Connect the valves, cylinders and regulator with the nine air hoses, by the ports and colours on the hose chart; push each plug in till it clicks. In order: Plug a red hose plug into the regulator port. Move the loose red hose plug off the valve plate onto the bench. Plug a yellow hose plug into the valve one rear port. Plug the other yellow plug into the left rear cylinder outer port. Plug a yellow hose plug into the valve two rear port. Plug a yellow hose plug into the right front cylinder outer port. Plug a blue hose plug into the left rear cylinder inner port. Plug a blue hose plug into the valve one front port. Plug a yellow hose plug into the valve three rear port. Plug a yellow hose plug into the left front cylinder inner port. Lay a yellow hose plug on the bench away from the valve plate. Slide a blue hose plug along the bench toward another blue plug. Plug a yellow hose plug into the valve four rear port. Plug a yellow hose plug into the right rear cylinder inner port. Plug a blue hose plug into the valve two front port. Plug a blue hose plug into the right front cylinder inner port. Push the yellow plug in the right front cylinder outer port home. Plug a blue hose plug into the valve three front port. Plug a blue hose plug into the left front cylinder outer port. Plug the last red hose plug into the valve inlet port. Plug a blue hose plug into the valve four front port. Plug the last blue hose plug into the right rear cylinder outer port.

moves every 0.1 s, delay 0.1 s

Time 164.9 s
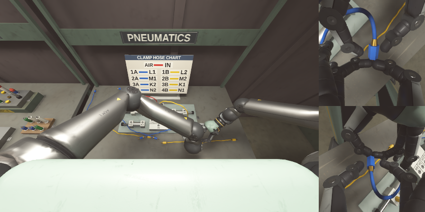C557 R562669297435566462428463559029t500476645i523602629m500523647r477602630e636566276 L556672293532591527565500424000t500509628i523422645m500494630r477422645e472584310 E500557

Rt500505500m500495500
Rt500508500m500492500
Rt500510500m500490500
Rt500508498i500498502m500488496r500499501
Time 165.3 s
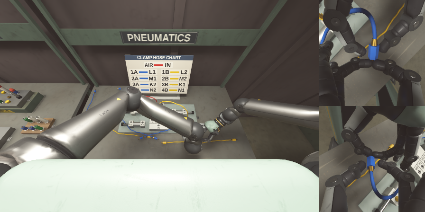C557 R562669297435566462428463559019t500481645i523602629m500517647r477602630e636566276 L557673293532591527565500424000t500509628i523422645m500494630r477422645e472584310 E500557

Rt500501500i500500501m500499500r500501499
Rt500504499m500495499
Rt500516493i500496503m500478489r500497503
Rt500527486i500495505m500462476r500494505
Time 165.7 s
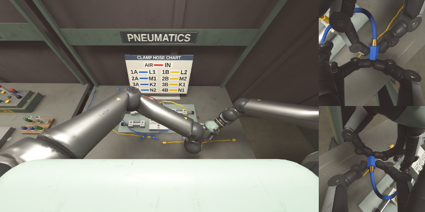C557 R562669296435566462428463559011t500484645i523602630m500513646r477602629e636566276 L556672293532591527565500424000t500509628i523422645m500494630r477422645e472584310 E500557

Rt500531482i500494505m500458469
Rt500529483i500495504m500460471r500494505
Rt500528484i500494504m500460473r500494505
Ri500495504m500461474r500493505
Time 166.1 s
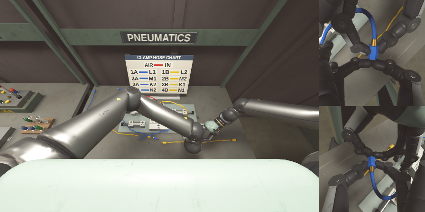C557 R562669296435566462428463559008t500486644i523594636m500511645r477596635e636566276 L557672293532591527565500424000t500509628i523422645m500494630r477422645e472584310 E500557

Rt500527485i500496502r500494504
Ri500495503
Rm500462474r500495503
Ri500494503r500495503
Lt500491495m500516489
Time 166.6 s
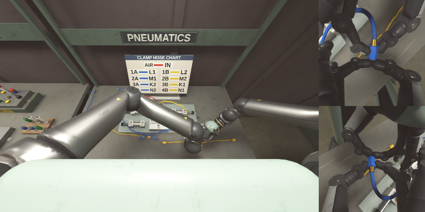C557 R562669296435566462428463559008t500486644i523588640m500511645r477587641e636566276 L557672293532591527565500424000t500509628i523422645m500494630r477422645e472584310 E500557

Ri500495503r500496502 Lt500501500m500501500
Ri500494503 Lm500500501
Lm500499500
Ri500495503r500497501 Lt500501500
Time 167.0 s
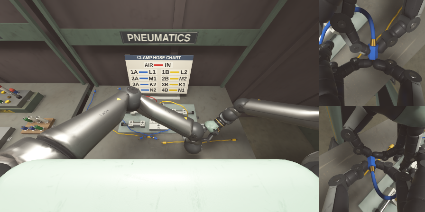C557 R562669297435566462428463559008t500486644i523585642m500511645r477583643e636566276 L557672293532591527565500424000t500511628i523423646m500493631r477422645e472584310 E500557

Ri500494503 Lm500499500
Lt500506500i500497498m500495500r500498499
Ri500495502r500497501 Lt500509501i500490495m500491500r500487493
Lt500508500i500480489m500490499r500485491
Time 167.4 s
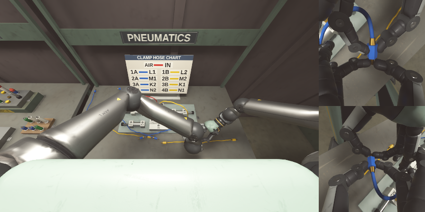C557 R561669297435566462428463559008t500486644i523584642m500512645r477580644e636566276 L557673293532591527565500424006t500513628i523423646m500490630r477421645e472584310 E500557

Ri500494503m500461473 Lt500503500i500481489m500495500r500486492
Li500475480m500499500r500488491
Lt500499500i500479481r500490492
Li500481481r500493494
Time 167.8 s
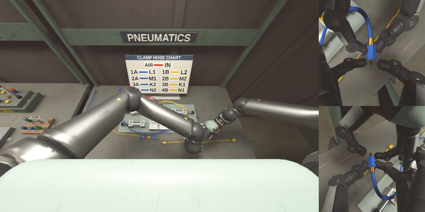C557 R561669297435566462428462558008t500486644i523583643m500511645r477583642e636566276 L557673293532591527565500424017t500518628i523403634m500483630r477403634e472584310 E500557

Li500486485
L493498499r500498498
L486499494i500490488
Ri500493503 L476500492500500501500i500491489
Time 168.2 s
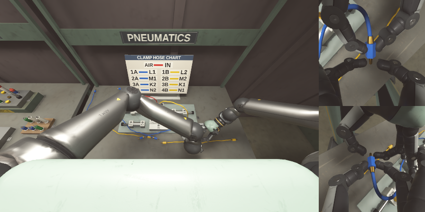C557 R561668297435566462428462558008t500486644i523587640m500511645r477580644e636566276 L555673292532591527565500424016t500518629i523394625m500484630r477398630e471584310 E500557

Ri500493504 L467499493499499501500i500492491
Ri500494503 L459499495498499502500i500498497
L450499497498500503500i500506506
R498498500501500500500 L447498499497500504500i500508509
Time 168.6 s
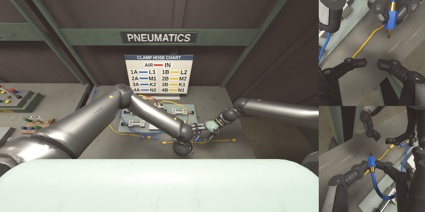C557 R562669297435566462428463559008t500486644i523579645m500511645r477578645e636566276 L540673289530592525565500424016t500518629i523389621m500484630r477398629e463584313 E500557

R496497502504498500500 L446498499496500505500i500504505
R483498502510494501500 L446498499496500505500i500501501e457494507
R463500500519489501500 L445498499497500504500i500501501
R448502498525485500500 L445498500497500504500
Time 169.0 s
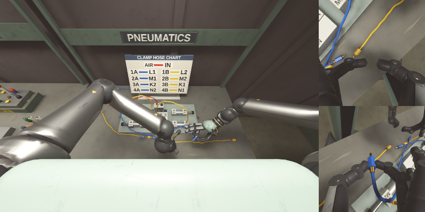C557 R557669297436569465425456549008t500486644i523578645m500511645r477578645e636566276 L517672289524595520565500424016t500518629i523397629m500484630r477398629e445581316 E500557

R444503497526483500500e487507520 L446498500496500505500
R443504496525482500500 L445498499496500505500
R445504497524482499500 L446498499496500505500
R444504496524481497500 L446498499496500505500
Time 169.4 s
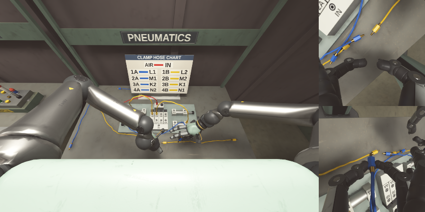C557 R533671297444580477417444509008t500486644i523578645m500511645r477578645e631569284 L494671289518597515565500424016t500518629i523397629m500484630r477398629e425576316 E500557

R444504496523481496500e462515538 L446498499496500504500
R444504496523480496500e452514541 L445498499497500504500
R444504496522479495500 L445498498497500504500
R444504496521479494500 L446498498496500505500
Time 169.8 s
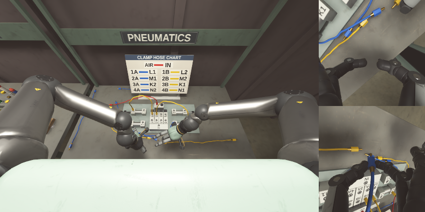C557 R509673295453588490419453466008t500486644i523578645m500511645r477578645e614576300 L470671289512599510565500424016t500518629i523397629m500484630r477398629e402570309 E500557

R445504497521479493500 L447498499496500505500
R444504496520478492500e417506531 L447498499496500505500
R445504496519478491500e412500524 L448498498496499504500e456490455
R449504502517479491500e416496515 L447498498496499504500e460490451
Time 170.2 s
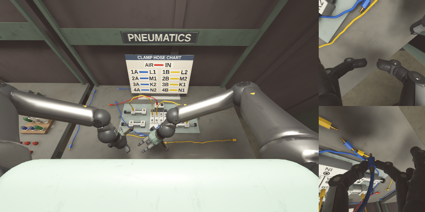C557 R486675294463593504432476430008t500486644i523578645m500511645r477578645e583581315 L448670288506600504565500424016t500518629i523397629m500484630r477398629e381563294 E500557

R455504511515481491500 L446498498496500505500e467490454
R470502524511487493500 L459498499497500504500e479489468
R490500535505494497500 L483499500e492496486
R503499543 Le499499499
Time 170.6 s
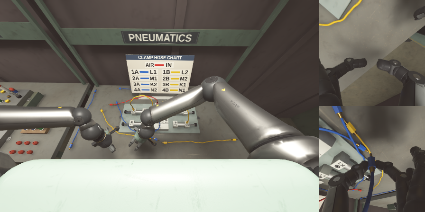C557 R470677302472595514450498413008t500486644i523578645m500511645r477578645e555578319 L429670288501600500565499424016t500518629i523397629m500484630r477398629e368559275 E500557

R507498546 L504499500
R506498544
R503498543
R502499542
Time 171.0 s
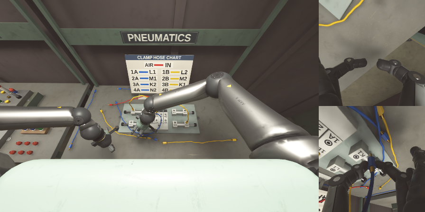C557 R470677321472595514451498413008t500486644i523578645m500511645r477578645e557574320 L428670288500600500565499424016t500518629i523397629m500484630r477398629e366559274 E500557

R503499541
R505498543e496493502
R506498545e492492502
R504499543
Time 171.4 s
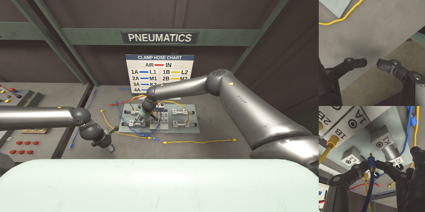C557 R472677341472595514451499413008t500486644i523578645m500511645r477578645e558572321 L428670288501600500565499424016t500518629i523397629m500484630r477398629e367559274 E500557

R502501540
R497504532
R491509522
R490509510
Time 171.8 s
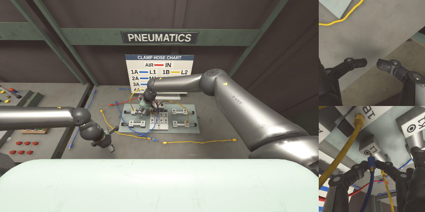C557 R471679357472595514451498413008t500486644i523578645m500511645r477578645e552571320 L428670288500600500565499424016t500518629i523397629m500484630r477398629e366559274 E500557

R496503503
hold
hold
hold
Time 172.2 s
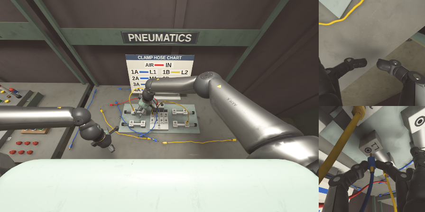C557 R469681359472595515451499413008t500486644i523578645m500511645r477578645e548573319 L428670288500600500565499424016t500518629i523397629m500484630r477398629e367559274 E500557

hold
hold
R501499499 L501499499
L502499500
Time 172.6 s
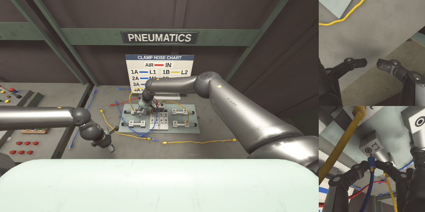C557 R469681359472595515451499413008t500486644i523578645m500511645r477578645e548573319 L428670288500600500565499424016t500518629i523397629m500484630r477398629e367559274 E500557

R502499499499500500500
hold
hold
hold
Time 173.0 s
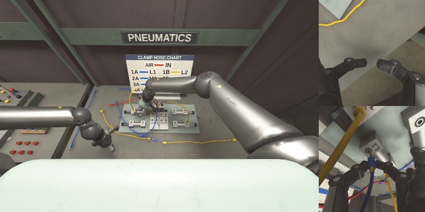C557 R469681359472595514451498413008t500486644i523578645m500511645r477578645e547573319 L428670288500600500565499424016t500518629i523397629m500484630r477398629e367559274 E500557

hold
hold
hold
hold
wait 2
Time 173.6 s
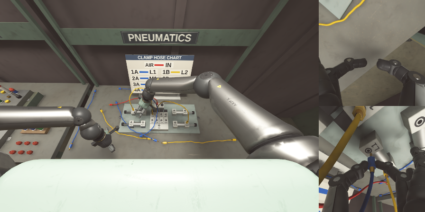C557 R469681359472595514451498413008t500486644i523578645m500511645r477578645e547573319 L428670288500600500565499424016t500518629i523397629m500484630r477398629e367559274 E500557

hold
R503501501
R505503503499500500500
R504504502
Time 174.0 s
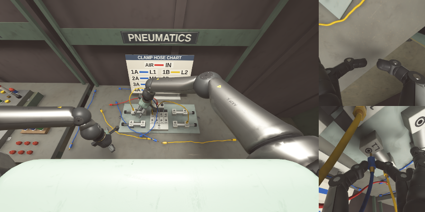C557 R469681360472595514451498413008t500486644i523578645m500511645r477578645e547574319 L428670288500600500565499424016t500518629i523397629m500484630r477398629e367559274 E500557

R502503499
R501503499
R501503499
R501504498
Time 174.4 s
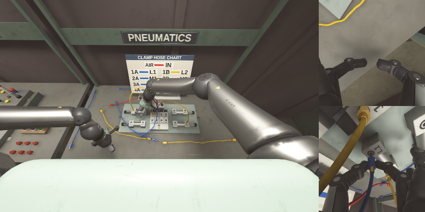C557 R470683360472595513450497413008t500486644i523578645m500511645r477578645e546575318 L428670288500600500565499424016t500518629i523397629m500484630r477398629e367559274 E500557

R501504499
R502503499
hold
hold
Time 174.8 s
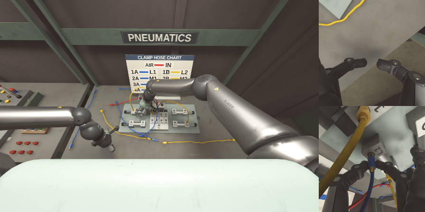C557 R470685361472595513451497413008t500486644i523578645m500511645r477578645e546576318 L428670288500600500565499424016t500518629i523397629m500484630r477398629e367559275 E500557

hold
R502505498
R502508498
R503510498
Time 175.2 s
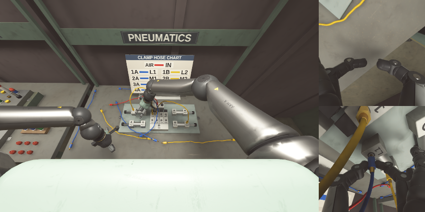C557 R470685361472595513451497413007t500486644i523578645m500512645r477578645e546576318 L428670288500600500565499424016t500518629i523397629m500484630r477398629e367559275 E500557

R503509498m500460472 L501499499
R503512497
R503513497t500527485m500459471
R503513497t500529483m500458470
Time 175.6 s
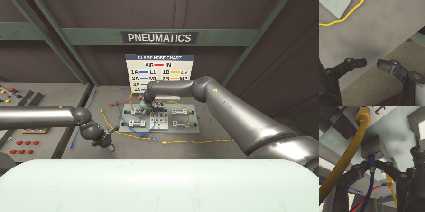C557 R470687361471595514451497413007t500486643i523578645m500512645r477578645e545578318 L428670288500600500565500424016t500518629i523397629m500484630r477398629e367559275 E500557

hold
R503509497m500457469
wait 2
R503506497t500516493m500475488
R502503498t500500501m500499500
R502503498t500499500m500500501
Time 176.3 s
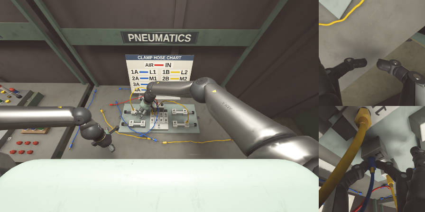C557 R470688361471595514451497413008t500487643i523578645m500512645r477578645e545578318 L428670289500600500565499424016t500518629i523397629m500484630r477398629e367559275 E500557

R502502498m500499500
R502495497t500499499m500499499
R503488497m500499499
R507482495t500496499i500502499m500504499r500502499
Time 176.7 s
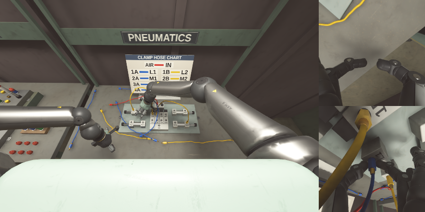C557 R471688360472595513451497413012t500484644i523578645m500514646r477578645e546578317 L428670288501600500565499424016t500518629i523397629m500484630r477398629e367559274 E500557

R510479492t500491500i500513493m500509500r500512494
R511482483t500491501i500514492r500517491
R509487473t500495502i500514492r500516490e521490504
R504493463t500498501i500513491m500502501r500512491e514493503
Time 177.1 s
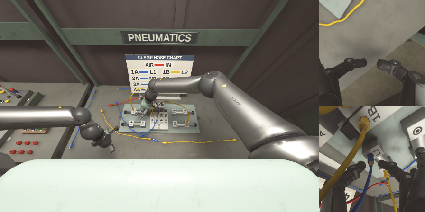C557 R474680356472595513450498413025t500478644i523587640m500521646r477588640e554573320 L428670288500600500565499424016t500518629i523397629m500484630r477398629e367559274 E500557

R500497458i500510492r500507494e511501500
R498500454r500509493e507505499
R497500454i500504496
R497500455i500502498r500504496
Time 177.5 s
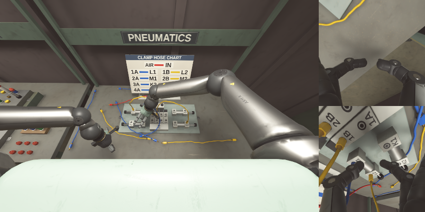C557 R474679339472595513450497413030t500476645i523598633m500523647r477598633e559572321 L428670288500600500565499424016t500518629i523397629m500484630r477398629e367559274 E500557

R498500455
R498500455
R498500454i500505495e494506498
R497500455i500506495
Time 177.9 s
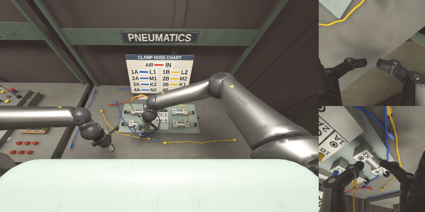C557 R472678317472595513450497413029t500476645i523597634m500523647r477602629e559576320 L428670288500600500565499424016t500518629i523397629m500484630r477398629e367558274 E500557

R497500454
R497500455i500503497
R498500458i500502498
R499500474
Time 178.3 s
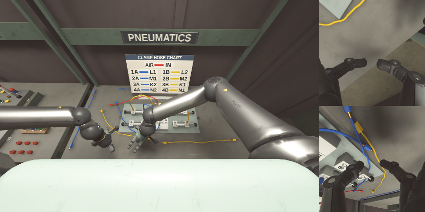C557 R471679300472595513450497413029t500476645i523601631m500523647r477602629e556579318 L428670288500600500565499424016t500518629i523397629m500484630r477398629e367559275 E500557

R501499491
R501499498i500501499
hold
hold
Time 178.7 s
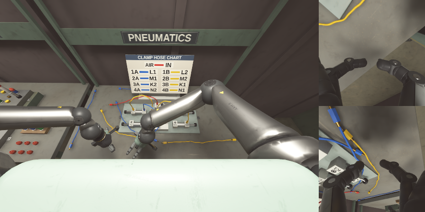C557 R471678294472595513450497413029t500476645i523602630m500523647r477602629e554581317 L428670288500600500565499424016t500518629i523397629m500484630r477398629e367559275 E500557

hold
R513495496497511506500 L510501502502488498500t500503500m500497500
R525491493494522511500e548507498 L519502505503475496500
R532489493492526513500e558507494 L524502507503470496500
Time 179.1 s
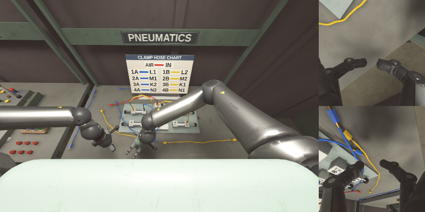C557 R473678293470594513445494417029t500476645i523602629m500523647r477602629e559582317 L430670289502600501570499429017t500518629i523397629m500483630r477398629e368559275 E500557

R532488493491527514500e562508488 L525502508503469495500
R530489493490526514500e563509482 L523503507503470494500
R528489492490525514500e564508476 L522503506503471493500
R528489491489524514500e565506469 L521503506502470493500
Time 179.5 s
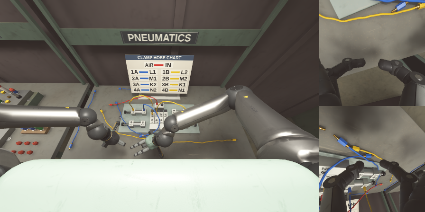C557 R485673291457589515421471446029t500476645i523603629m500523647r477602629e583586313 L439671292507600506594495467022t500520629i523397629m500481630r477398629e369562279 E500557

R528488492488523514500e563503464 L522503506501470493500
R529489493487523515500e560500459 L522503507501471492500
R530489493486523515500e555496456 L523503507501471492500
R530489492485522515500e549492455 L523503507500471491500
